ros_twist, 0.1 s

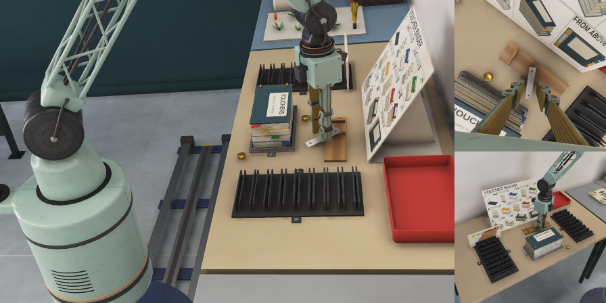R 292 -634 44, 0 0 -100, -90 -44 0, 36. Camera -1107 -678 942, 81 19 -56, 13 -98 -13

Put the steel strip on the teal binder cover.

twist: {linear: {x: -0.005, y: 0.000, z: -0.046}, angular: {x: 0.00, y: 0.00, z: 0.00}}
gripper: {position: 0.036}
